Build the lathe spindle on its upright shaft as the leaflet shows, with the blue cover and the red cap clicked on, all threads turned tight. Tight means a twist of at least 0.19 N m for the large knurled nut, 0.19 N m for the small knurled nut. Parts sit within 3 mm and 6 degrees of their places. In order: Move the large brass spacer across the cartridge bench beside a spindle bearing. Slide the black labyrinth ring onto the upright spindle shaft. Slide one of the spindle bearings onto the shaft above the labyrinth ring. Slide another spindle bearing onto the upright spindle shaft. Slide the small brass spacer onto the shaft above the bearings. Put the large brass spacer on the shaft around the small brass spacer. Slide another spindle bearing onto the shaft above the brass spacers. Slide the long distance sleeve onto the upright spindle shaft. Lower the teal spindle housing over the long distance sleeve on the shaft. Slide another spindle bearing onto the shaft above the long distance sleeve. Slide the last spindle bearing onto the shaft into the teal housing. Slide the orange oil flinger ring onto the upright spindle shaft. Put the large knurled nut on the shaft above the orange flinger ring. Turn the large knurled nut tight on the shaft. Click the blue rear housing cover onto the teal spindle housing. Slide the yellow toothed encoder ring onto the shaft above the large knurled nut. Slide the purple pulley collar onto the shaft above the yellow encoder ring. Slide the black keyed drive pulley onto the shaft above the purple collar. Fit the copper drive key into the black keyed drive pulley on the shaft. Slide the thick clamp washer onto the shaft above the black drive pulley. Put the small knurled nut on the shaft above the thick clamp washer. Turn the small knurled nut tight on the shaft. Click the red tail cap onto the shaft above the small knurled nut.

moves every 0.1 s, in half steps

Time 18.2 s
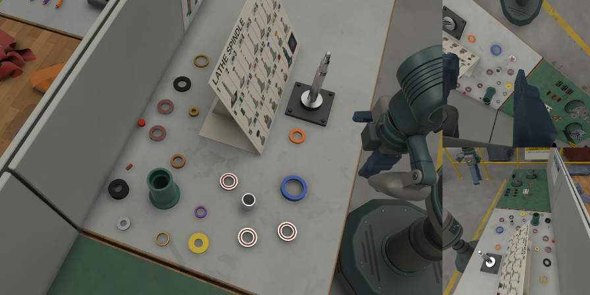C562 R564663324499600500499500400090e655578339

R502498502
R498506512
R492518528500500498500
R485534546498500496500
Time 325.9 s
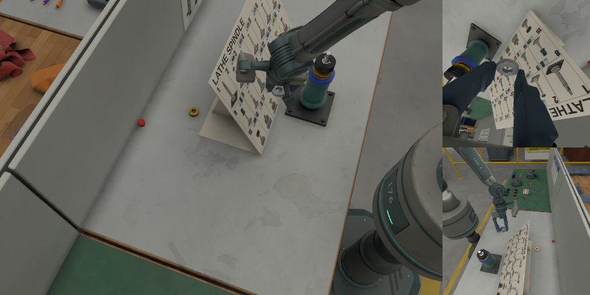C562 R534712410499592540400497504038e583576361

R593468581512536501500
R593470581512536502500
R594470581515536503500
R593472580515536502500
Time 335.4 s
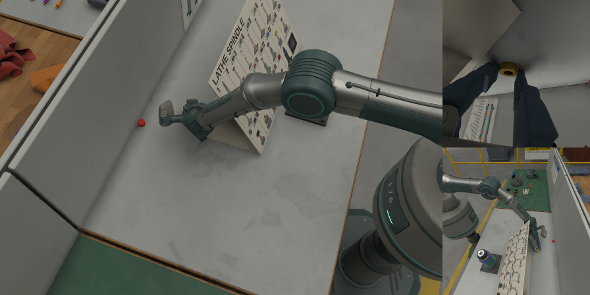C562 R470775431481575564402490483033e543657368

hold
hold
R500482498
R498456500502500502500
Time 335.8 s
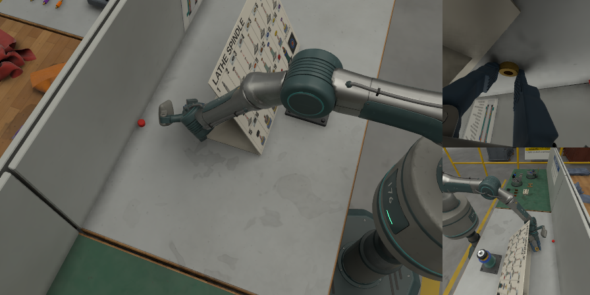C562 R470775431481575563402489484032e543656368

R492424504506504500500
R488408506508508498500
R486394510512512500500
R486384514512514500500
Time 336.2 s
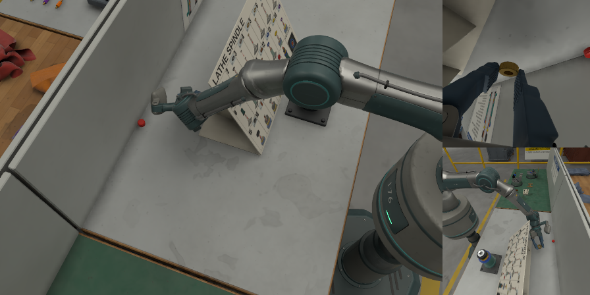C562 R468759432483572567401490487032e543645366

R492380518510516502500
R501382522508514504500
R512384523504512504500
R519384524502512504500
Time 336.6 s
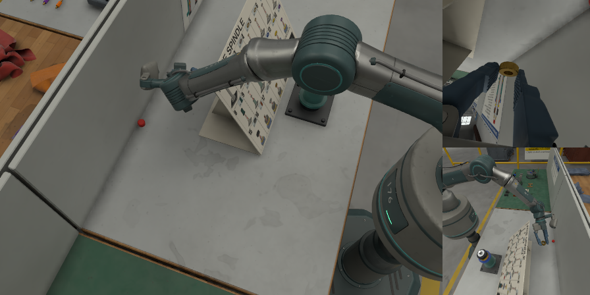C562 R466734437489567573401488496032e545631365

R526386524503514506500
R533388520503514505500
R542390512501516506500
R552392507500518506500
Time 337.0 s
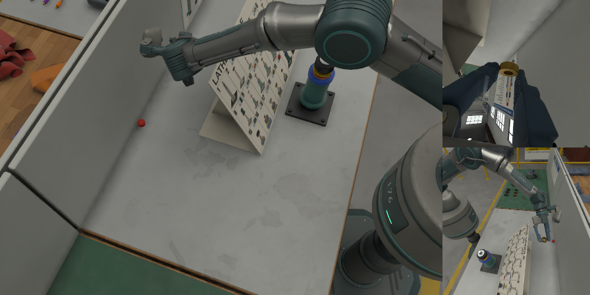C562 R474707442494566575402483507032e552613365

R566400506499522504500
R580412504499524503500
R596436505497526504500
R609460507496528502500
